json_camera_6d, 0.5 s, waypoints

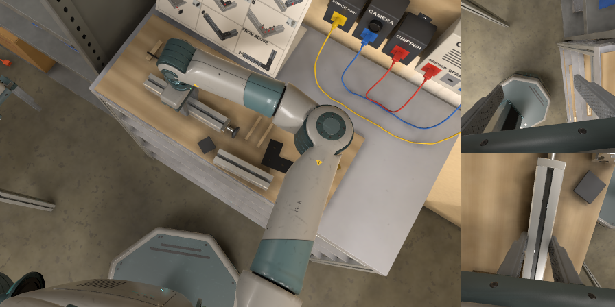R -114 -135 1044, -1 24 97, -52 83 -21, 38. L -490 -54 859, -1 24 97, 56 -80 21, 128. Base. Camera 1867, 1 -24 -97
{"right": {"position": [-0.114, -0.135, 1.044], "rotation": [0.854, 0.509, -0.112, -0.521, 0.828, -0.208], "gripper": 0.038}, "left": {"position": [-0.490, -0.054, 0.859], "rotation": [-0.831, -0.543, 0.125, 0.557, -0.805, 0.207], "gripper": 0.128}, "base": [0.000, 0.000, 0.000]}

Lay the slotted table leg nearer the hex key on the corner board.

{"right": {"position": [-0.122, -0.143, 1.017], "rotation": [0.960, 0.275, -0.057, -0.280, 0.931, -0.233], "gripper": 0.028}, "left": {"position": [-0.489, -0.055, 0.859], "rotation": [-0.830, -0.543, 0.124, 0.557, -0.804, 0.207], "gripper": 0.128}, "base": [0.000, 0.000, 0.000]}
